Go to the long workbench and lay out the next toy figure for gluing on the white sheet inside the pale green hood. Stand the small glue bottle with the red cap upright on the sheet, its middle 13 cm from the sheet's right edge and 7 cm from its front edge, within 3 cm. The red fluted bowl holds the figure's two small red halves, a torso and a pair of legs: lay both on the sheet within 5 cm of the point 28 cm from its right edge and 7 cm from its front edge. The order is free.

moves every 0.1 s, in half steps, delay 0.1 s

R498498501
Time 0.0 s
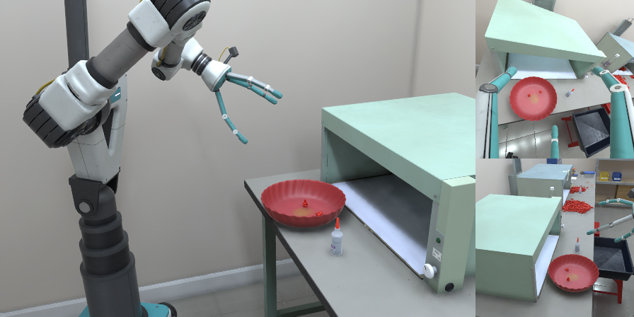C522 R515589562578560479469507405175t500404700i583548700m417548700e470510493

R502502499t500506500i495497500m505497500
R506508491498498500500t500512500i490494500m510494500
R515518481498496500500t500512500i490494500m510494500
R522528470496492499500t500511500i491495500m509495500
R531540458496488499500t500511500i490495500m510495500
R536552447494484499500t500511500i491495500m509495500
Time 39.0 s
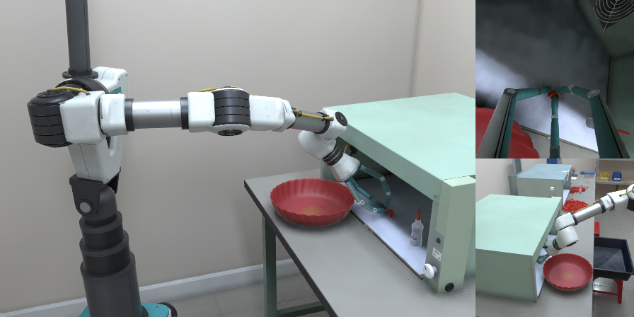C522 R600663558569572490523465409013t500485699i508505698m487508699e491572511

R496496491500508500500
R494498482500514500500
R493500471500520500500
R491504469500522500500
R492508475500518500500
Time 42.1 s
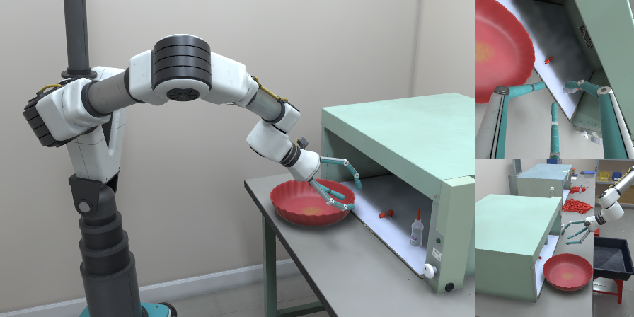C522 R567638527575564518552461424050t500469700i528516700m473515699e474536457

hold
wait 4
R500496502
hold
hold
R500498502
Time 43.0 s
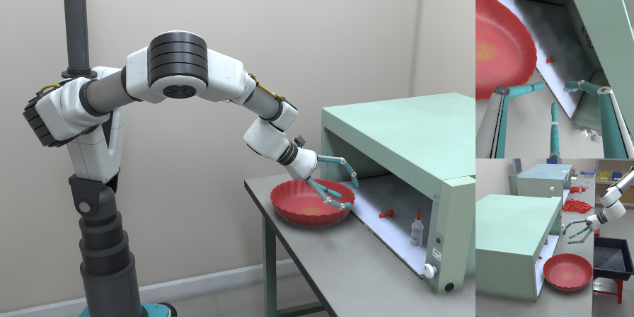C522 R565637527574564518552462424050t500469700i528516700m473515699e472534456

hold
hold
hold
hold
hold
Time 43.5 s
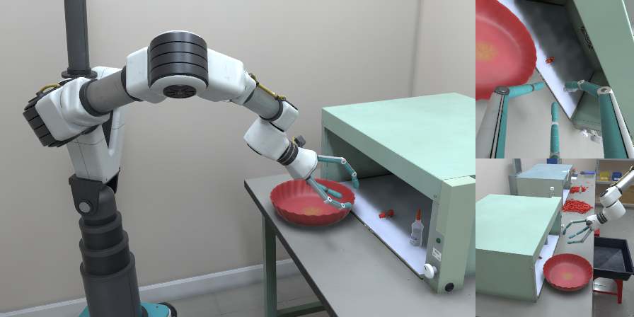C522 R566637527574564518552462424050t500469700i528516700m473515699e472534456

hold
hold
hold
hold
hold
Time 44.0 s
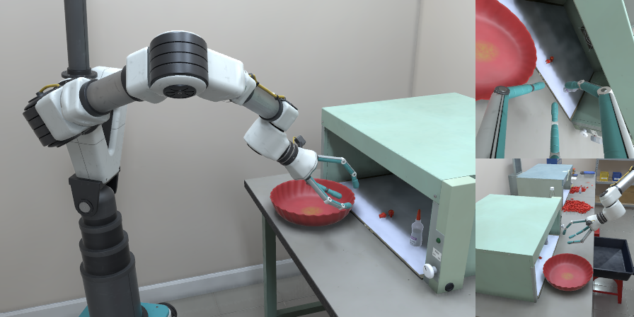C522 R566637527574564518552462424050t500469700i528516700m473515699e472534456

done
